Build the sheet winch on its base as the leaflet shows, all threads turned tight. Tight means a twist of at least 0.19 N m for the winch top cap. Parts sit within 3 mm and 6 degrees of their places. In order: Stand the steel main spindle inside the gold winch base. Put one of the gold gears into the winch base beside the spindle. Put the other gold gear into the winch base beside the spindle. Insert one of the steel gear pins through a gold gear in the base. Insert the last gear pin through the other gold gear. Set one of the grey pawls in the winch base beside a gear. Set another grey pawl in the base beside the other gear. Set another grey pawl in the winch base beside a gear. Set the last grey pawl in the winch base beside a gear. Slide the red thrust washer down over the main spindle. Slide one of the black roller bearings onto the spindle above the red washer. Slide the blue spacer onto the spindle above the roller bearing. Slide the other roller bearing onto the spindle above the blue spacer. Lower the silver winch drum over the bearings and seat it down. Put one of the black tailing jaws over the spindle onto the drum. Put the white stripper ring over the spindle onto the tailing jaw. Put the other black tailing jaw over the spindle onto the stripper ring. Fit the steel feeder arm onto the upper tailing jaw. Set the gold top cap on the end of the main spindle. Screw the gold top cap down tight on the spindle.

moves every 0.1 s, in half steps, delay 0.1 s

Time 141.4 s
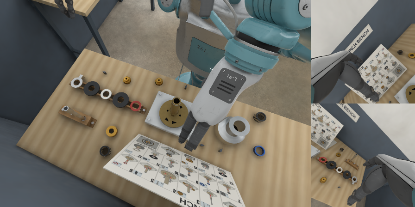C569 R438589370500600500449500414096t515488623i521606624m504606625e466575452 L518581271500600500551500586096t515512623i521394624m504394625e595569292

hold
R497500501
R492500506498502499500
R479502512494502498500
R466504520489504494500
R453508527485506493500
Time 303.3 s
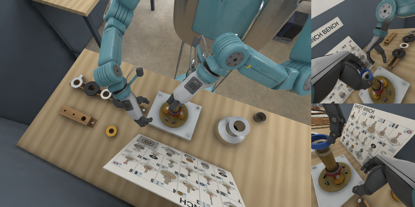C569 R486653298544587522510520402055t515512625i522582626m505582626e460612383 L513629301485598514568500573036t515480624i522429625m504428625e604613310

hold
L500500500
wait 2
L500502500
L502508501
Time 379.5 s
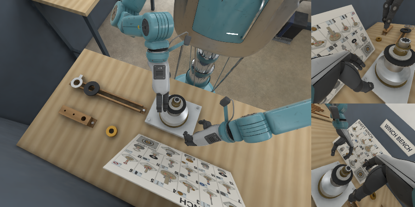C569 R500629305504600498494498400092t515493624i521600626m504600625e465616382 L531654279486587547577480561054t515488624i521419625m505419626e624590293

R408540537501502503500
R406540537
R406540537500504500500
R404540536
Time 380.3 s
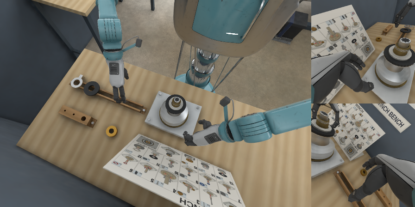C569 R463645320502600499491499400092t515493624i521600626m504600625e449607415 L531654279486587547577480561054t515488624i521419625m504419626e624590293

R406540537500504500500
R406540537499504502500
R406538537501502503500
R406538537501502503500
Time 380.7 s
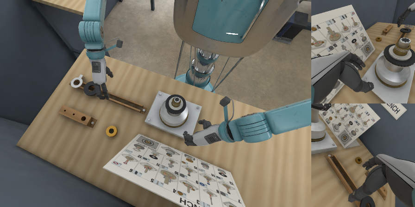C569 R443653327502600499489499401092t515493624i521600626m504600625e446600424 L531654279486587547577480561054t515488624i521419625m504419626e624590293

R408540537
R411538534502504501500
R421534529
R440526523501502503500
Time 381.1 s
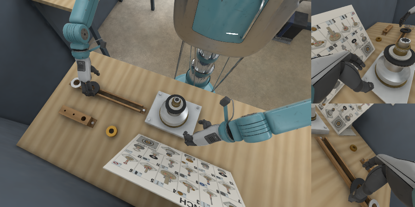C569 R421662336501600500487500401092t515493624i521600626m504600625e444596426 L531654279486587547577480561054t515488624i521419625m505419626e624590293

R461524517
R480524508
R493522502
R500512500
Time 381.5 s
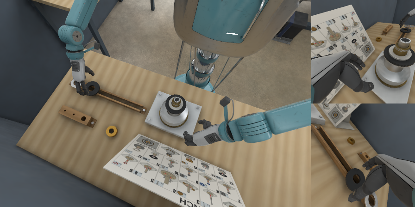C569 R414667339500600500486500401092t515493624i521600626m504600625e444598424 L531654279486587547577480561054t515488624i521419625m504419626e624590293

hold
hold
hold
hold
R498514493
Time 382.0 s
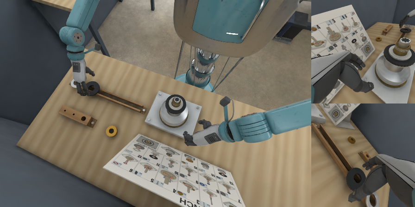C569 R414668339500600500486500401092t515493624i521600626m504600625e445599424 L531654279486587547577480561054t515488624i521419625m505419626e624590293

R498528487
R499534489
R499528496
R500518500
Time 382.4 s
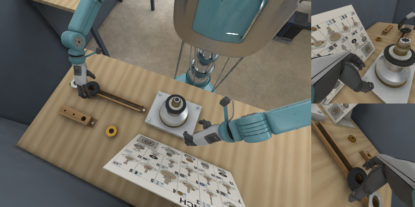C569 R414673337500600500486500401092t515493624i521600626m504600625e446602421 L531654279486587547577480561054t515488624i521419625m504419626e624590293

hold
hold
hold
R500500500t500506500i500496500m500495500
hold
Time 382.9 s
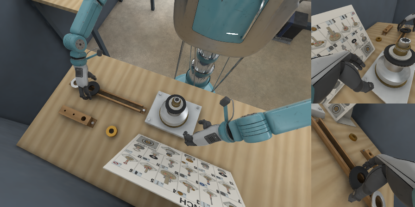C569 R414675337500600500486500401092t515493624i521600626m504600625e447603420 L531654279486587547577480561054t515488624i521419625m505419626e624590293

Rt500505500
Rt500505500i500497500m500495500
Rt499506500i500497500m500495500
Ri500497500m500495500
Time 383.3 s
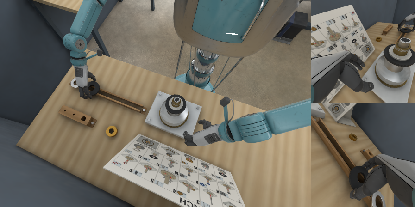C569 R414675337500600500486500401079t516501624i521595626m504594625e447603420 L531654279486587547577480561054t515488624i521419625m505419626e624590293

Rt500501500i500497500m501500500
Ri500497500
Rt500505501i500499500m500499500
Rt500512501i500496501m500496500
Rt501518500i500492501m500494500
Rt501517500i500491501
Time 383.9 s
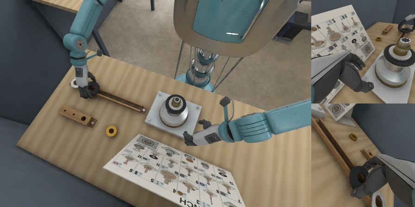C569 R414675337500600500486500401074t515504625i521593626m504593625e447603420 L531654279486587547577480561054t515488624i521419625m504419626e624590293

R503492499i499491500m500493499
R507476498500498500500t500515499
R521458492500492500500m500493500
R545444485498482499500i500491501
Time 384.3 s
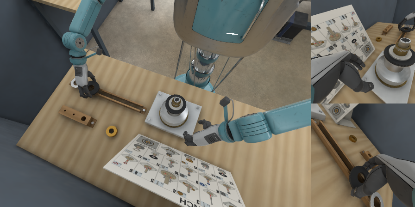C569 R415672336500600500488500401073t515504625i521592626m504592625e446602421 L531654279486587547577480561054t515488624i521419625m504419626e624590293

R566438477500474500500
R583436472500470500500
R588436468501468498500
R590436468501466498500
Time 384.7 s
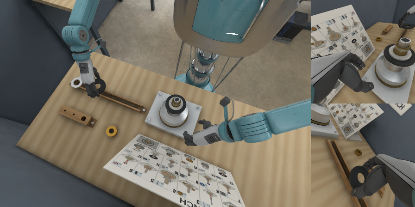C569 R427661332499600500503500400073t515505624i521593626m504593625e444597423 L531654279486587547577480561054t515488624i521419625m504419626e624590293

R590436468501466498500
R590436468500466500500
R591436466500466500500
R591436466499466497500
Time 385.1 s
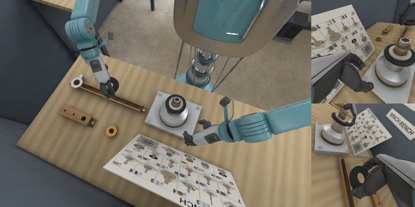C569 R448646325499600500531500405073t515505624i521593626m504593625e442596419 L531654279486587547577480561054t515488624i521419625m504419626e624590293

R591440466499468497500
R595448468501470498500
R600454465501474498500
R602462464500480500500
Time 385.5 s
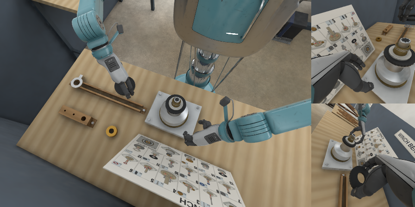C569 R468634318500600500552500414073t515505624i521593626m504593625e443598408 L531654279486587547577480561054t515488624i521419625m505419626e624590293

R605472463500486500500
R607482463501490498500
R607490461499494497500
R605496461
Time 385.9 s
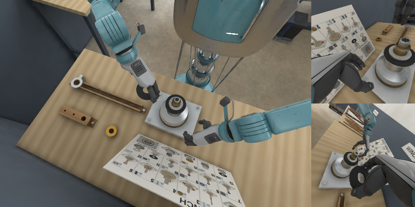C569 R490628310500600500560500420073t515505624i521593626m504593625e448603392 L531654279486587547577480561054t515488624i521419625m504419626e624590293

R597500466
R583502470
R562506478500500500500t499515500m501493500
R540514488
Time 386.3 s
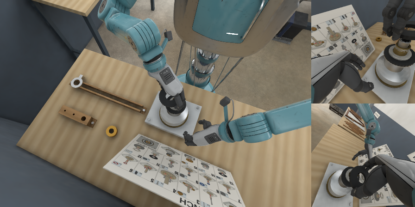C569 R510629303500600500560500420073t515505624i521593626m504593625e457607379 L531654279486587547577480561054t515488624i521419625m505419626e624590293

R518518495
R507518498
R500514500
hold
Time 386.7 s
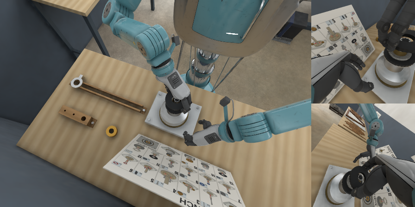C569 R514632302500600500560500420073t514504624i521592626m504593626e461609376 L531654279486587547577480561054t515488624i521419625m504419626e624590293

hold
R500500500
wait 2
R500502500
R502506501t501516500i499491501
R504510499
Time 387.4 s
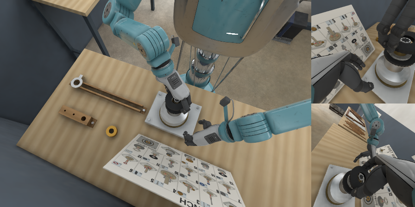C569 R514633302500600500560500420073t514504624i521592626m504593626e461609377 L531654279486587547577480561054t515488624i521419625m505419626e624590293

R503510499
R500512500
R499512502
R500512500
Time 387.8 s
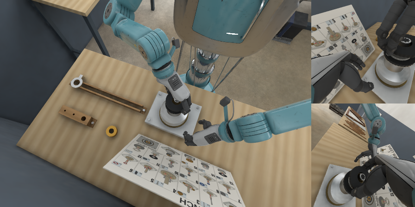C569 R514634302500600500560500420073t514504624i521592626m504593626e461610377 L531654279486587547577480561054t515488624i521419625m505419626e624590293

R500512500
R500512500
R500512500
R500510500
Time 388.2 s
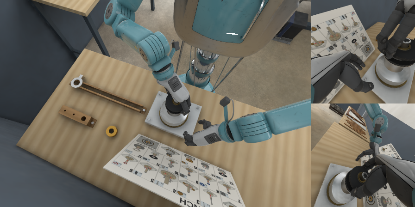C569 R514638302500600500560500420073t515504624i521592626m504593626e462611378 L531654279486587547577480561054t515488624i521419625m505419626e624590293

R500510500
R500512500
hold
R500504500
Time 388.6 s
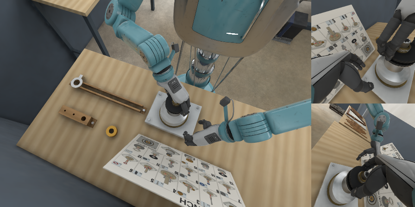C569 R514640302500600500560500420073t515504624i521592626m504593626e462612379 L531654279486587547577480561054t515488624i521419625m505419626e624590293

hold
Rt502516500i499491500
Rt502514500i499492500m500494499
Rt501506500i499497500m500497500 L501504498501498503500
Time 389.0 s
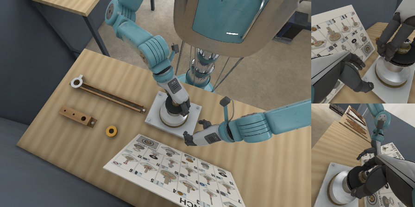C569 R514640302500600500560500420073t515504625i521592626m504593626e462612379 L531654279486587547577480561054t515488624i521419625m505419626e624590293

Rt499500500i500500501m500501500 L502508494502496507500
Rt499499500i500501500 L503514490504494514500
R500498500t499498500i500501500m500502500 L504520487506492521500
R500486500t499498500i500502500m500502500 L505526485506490527500
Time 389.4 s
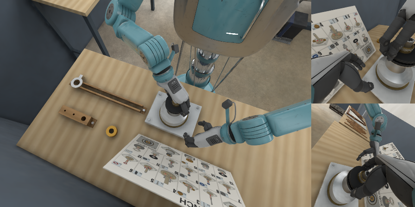C569 R514640302500600500560500420076t515503624i521594626m504594626e462612379 L531655278480586548576483562054t515488624i521419625m505419626e626592294

R499470497t499497500i500504500m500504500 L507528484507490532500
R492452493t500493500i500506500m500504500 L507528484507490532500
R481440487 L506526483504492527500
R467448491500506500500i500501500m500502500 L502520488504494520500
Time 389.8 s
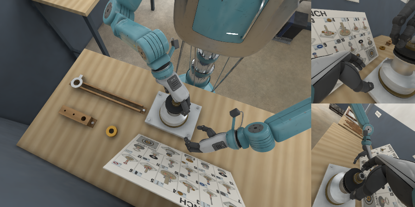C569 R513635302500600500560500420084t514499624i521599626m504597626e461610377 L531660275459577549574496567054t515488624i521419625m505419626e630601300

R456468498500512500500i500498500 L502514492501496515500
R441494512500520500500 L501508496501498509500
R426516526500530500500
R408530537500538500500
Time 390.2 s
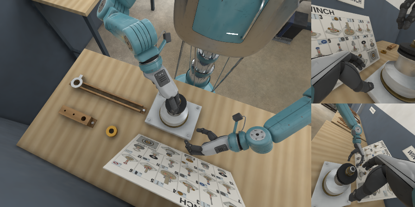C569 R502628302500600500551500414089t515494624i521599626m504599626e457606378 L532663273449570549572503569054t515488624i521419625m505419626e629608305

R393538545500546500500
R384540546500550500500
R382540546500550500500
R382540546500548500500
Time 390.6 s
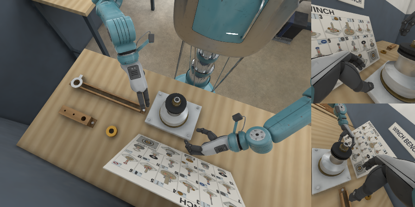C569 R480636311501600499520499402090t515494624i521599626m504599626e450606398 L531663273449570549572503569054t515488624i521419625m505419626e629608305

R383542548502550501500
R383542548502550501500
R381542548499550502500
R382540546499550502500
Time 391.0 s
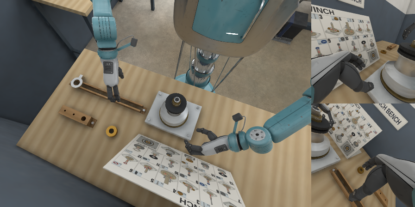C569 R455644321501600500484500401090t515494624i521599626m504599626e446602415 L531663273449571549572503569054t515488624i521419625m505419626e629608305

R384540546502550501500
R384540546502550501500
R381542548499550502500 L500502500
R381542548499550502500
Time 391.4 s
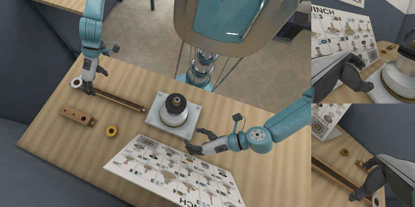C569 R433652330501600500453500412090t515494624i521599626m504599626e445599424 L531663273449571549572503569054t515488624i521419625m505419626e629608305

R384540546500550500500
R391538544502546501500
R398536541501544503500
R416530532501536503500
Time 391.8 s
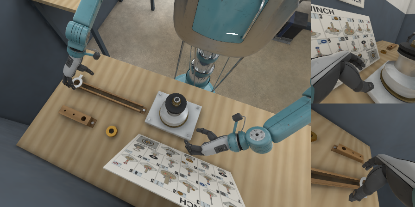C569 R408660340501600500425500434090t515494624i521599626m504599626e447601425 L531664273449571549572503569054t515488624i521419625m505419626e629608305

R438524524500526500500
R464522514500516500500
R484526505
R496520501501502503500
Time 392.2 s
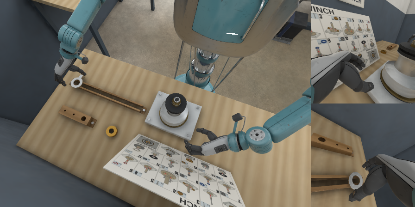C569 R394667345501600500413501451090t515494624i521599626m504599626e448604422 L531664273449571549572503569054t515488624i521419625m505419626e629608305

hold
hold
R500500500500500500500
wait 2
R498504499500496500500t500501500
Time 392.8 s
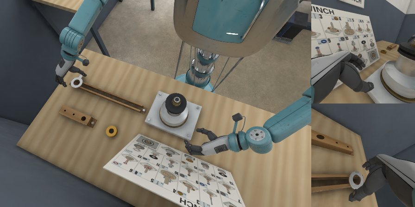C569 R394668345500600500413500451090t515494624i521599626m504599626e449605421 L531664273449571549572503569054t515488624i521419625m505419626e629608305

R494510498500492500500t500505500i500497500m500496500
R492520498500490500500
R492526498498490499500t500505500i500497500m500496500
R494528498500492500500t500505500i500497500m500496500
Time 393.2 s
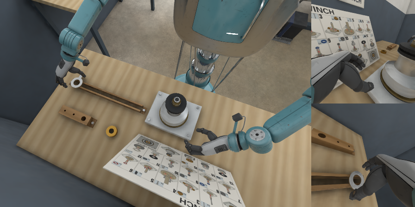C569 R393671345500600500415500447083t515498624i521596626m504596626e449605420 L531664273449571549572503569054t515488624i521419625m505419626e629608305

R498524499m500495500
Rt500502500i500497500
R500504500
R500500500t500501500i500502500
